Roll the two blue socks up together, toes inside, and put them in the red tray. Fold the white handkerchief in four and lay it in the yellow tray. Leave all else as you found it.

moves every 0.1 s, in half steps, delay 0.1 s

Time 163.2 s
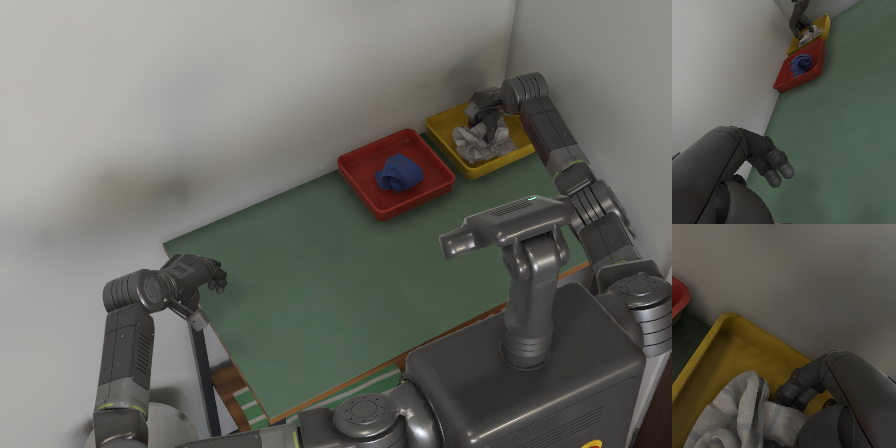C549 R577890651500600500462499593020t515527624i524562626m506562625r490541566l478539560e614847555 L447863521510598518452521415044t515483624i524424625m506424625r490460566l479461560e434824417

Rt500505500i500495500m500495500
R503500497t500505500i500494500m500495500
R503500497t500505500i500494500m500495500
R503500497t500505500i500494500m500495500
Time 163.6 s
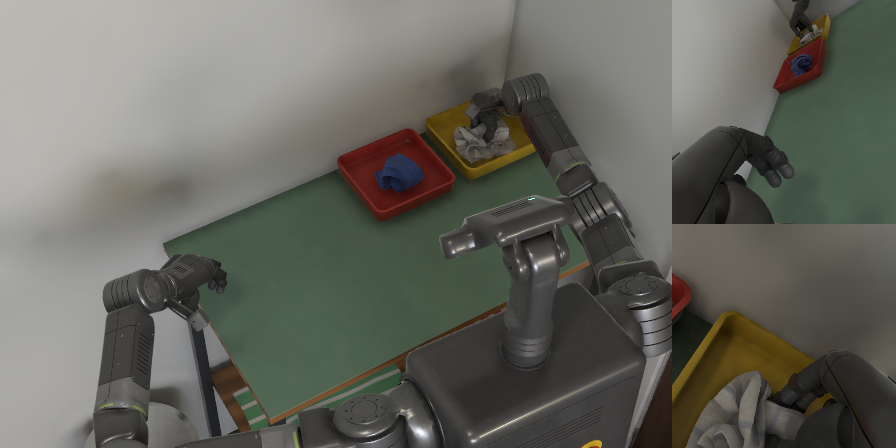C549 R578890650500600501462499593008t515532625i524555626m506556626r490541566l478539560e615848555 L447863521510598518452521415044t515483624i524424625m506424625r490460566l479461560e434824417

R501500496t500505500i500494499m500494500
R501502496t500506500i500493499m500494500
R503502497t500507499m500494499
R503502497t501508498i498495499m500496498
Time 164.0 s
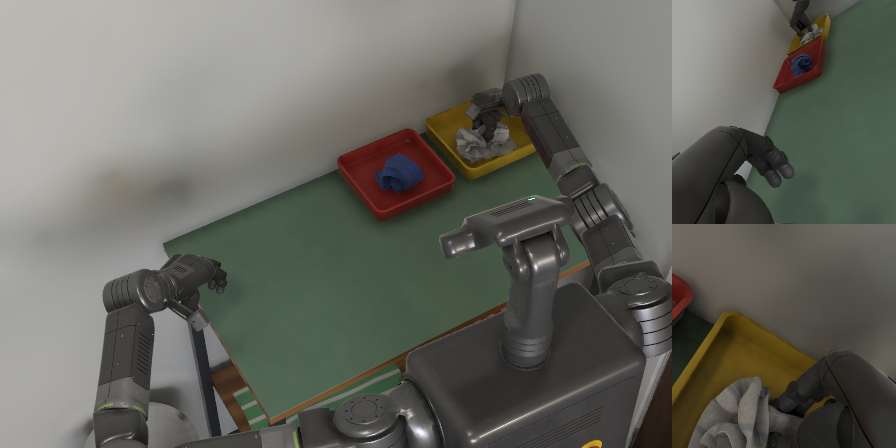C549 R578890650499600501462499593002t515534626i525551626m506552627r490541566l478539560e616848555 L447863521510598518452521415044t515483624i524424625m506424625r490460566l479461560e434824417

Rt501517495i497492497m499491495r500500498l501501498
Rt502523492i496489496m499489494r500500497
R503500497t502523492m499488494l501501497
R503494497502498501500r500500497
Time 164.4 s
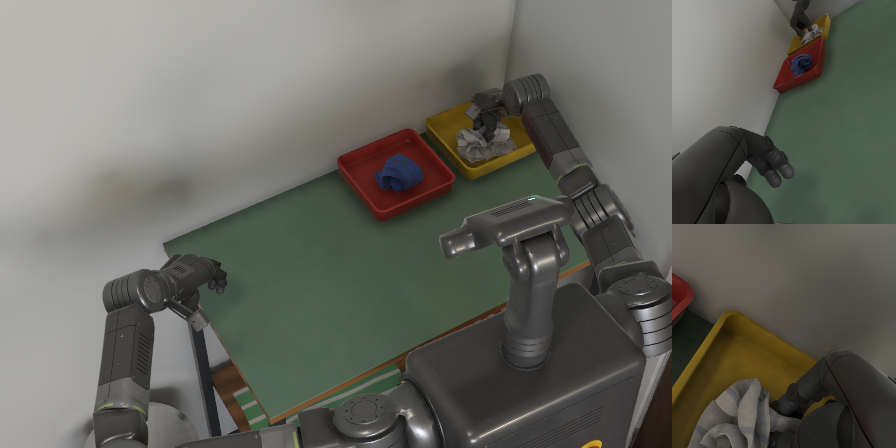C549 R578890649499600501462499593001t515534626i525550625m508551627r490541564l479540558e616848555 L447863521510598518452521415044t515483624i524424625m506424625r490460566l479461560e434824417

R503478497508498502500t502524492r500500497l500500498
R503462497511498505500i496490496l500500498
R504456495511498505500r499500497l500500498
R502464494509498505500l500501498
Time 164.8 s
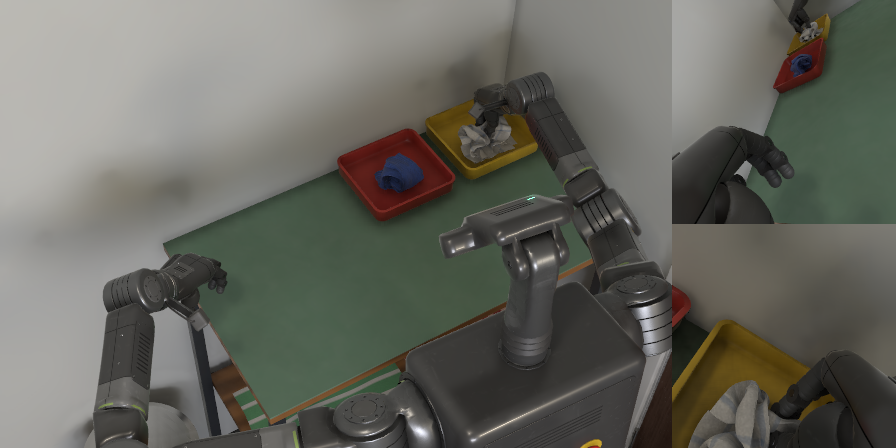C549 R578885649497600506461493592001t515534626i524549625m509551627r491540561l479540555e619850554 L447863522510598518452521415044t515483624i524424625m506424625r490460566l479461560e434824417

R501478496r500501497l500501498
Rl500501498
Rr500501498l500501498
Rl500501498
R502496499r499501499
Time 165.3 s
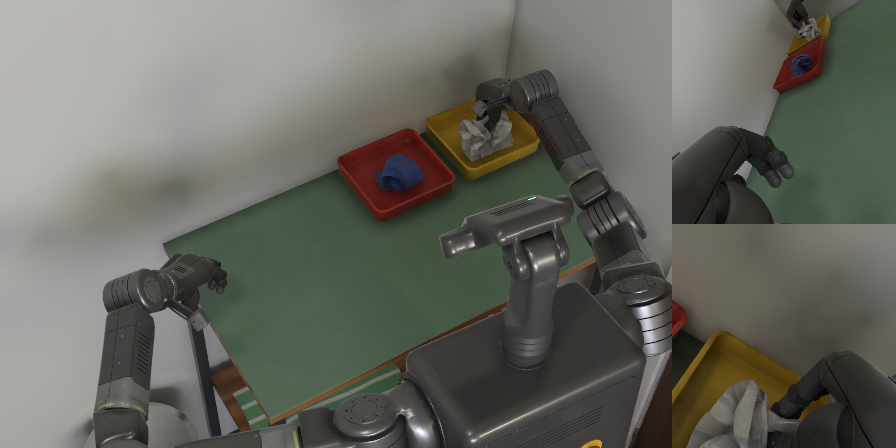C549 R578881649496600509461490591001t515534626i524549625m509551627r490541557l478542552e622851553 L447863522510598518452521415044t515483624i524424625m506424625r490460566l479461560e434824417

R500488500504498501500
R499478504506496502500r500502499
R496464507507492504500
R495450509511490507500
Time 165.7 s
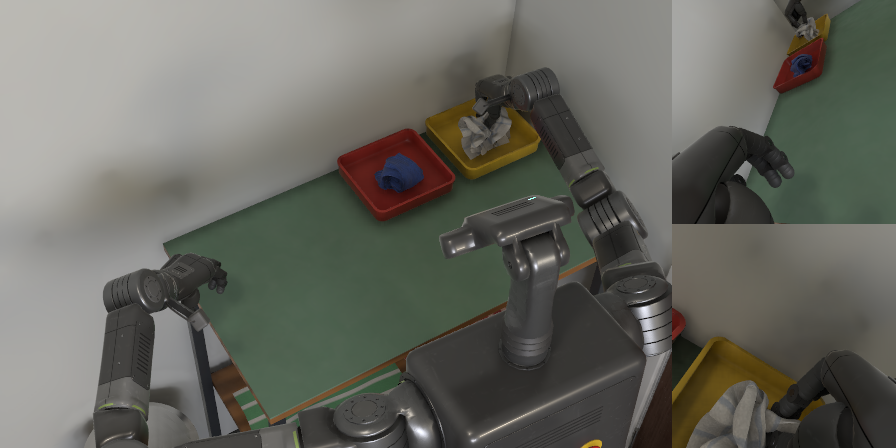C549 R578878650495599512459487590001t515534626i524549625m509551627r490543556l478542551e622851553 L447862522510598518452521415044t515483624i524424625m506424625r490460566l479461560e434824417

R493444509512490508500
R493446509511490505500
R495456509509492505500
R498472506507494504500
